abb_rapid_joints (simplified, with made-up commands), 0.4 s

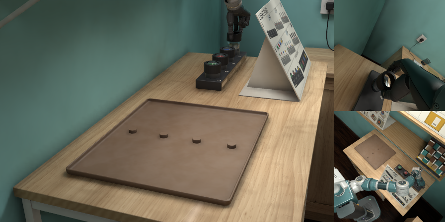R joints 66 133 -110 82 79 -75 124, -134 -713 114, 0 0 -100, -99 -16 0, 51, tips 15 13 124, 24 79 125, 6 78 125, -10 43 56, -22 42 51. Torso joints 776. Base. Camera 1321 112 494, -71 -58 -39, -62 78 -3
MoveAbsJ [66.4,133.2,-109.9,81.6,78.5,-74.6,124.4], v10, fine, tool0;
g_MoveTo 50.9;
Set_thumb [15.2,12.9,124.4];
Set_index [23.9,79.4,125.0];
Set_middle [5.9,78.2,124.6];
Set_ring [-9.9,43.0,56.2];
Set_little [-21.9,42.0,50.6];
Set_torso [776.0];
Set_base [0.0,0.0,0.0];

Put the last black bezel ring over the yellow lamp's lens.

MoveAbsJ [66.3,133.1,-109.8,81.9,78.5,-74.7,124.7], v10, fine, tool0;
g_MoveTo 36.2;
Set_thumb [16.1,36.0,120.4];
Set_index [22.9,69.5,123.6];
Set_middle [5.9,66.4,121.3];
Set_ring [-10.0,42.8,56.1];
Set_little [-21.3,41.1,50.9];
